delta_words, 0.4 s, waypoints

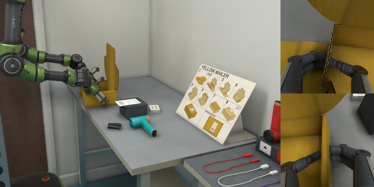R -190 602 1695, 59 76 26, 35 5 -94, 14, tips 0 -19 127, 12 12 127, -12 12 128. L -249 616 1946, 59 79 19, 31 0 -95, 0, tips 0 5 126, 12 -8 130, -12 -10 130. Base. Camera 1429, 0 31 95, 100 0 0

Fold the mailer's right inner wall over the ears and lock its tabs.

R right 1 down 16 away 1 tipaway 1 ccw 1 close 14t500516491i500491496m500490496 L right 1 down 2 tipaway 0 open 1t500487490i500513492m500515491 B500500500
